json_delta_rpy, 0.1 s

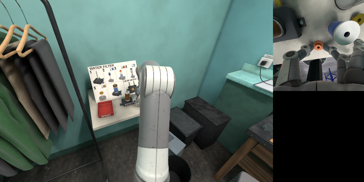R 500 -380 25, 1 0 -100, -51 -86 0, 30, tips 0 -27 176, 30 115 165, 0 25 178, -30 117 163. Base. Head -41 33. Camera 7 99 601, 63 -54 -55, -65 -76 0

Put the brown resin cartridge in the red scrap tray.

{"arm": {"grip": 0.23, "index": {"index_x": 0.0, "index_y": 3.2, "index_z": -2.1}, "ring": {"ring_x": 0.0, "ring_y": 1.8, "ring_z": -1.1}}}
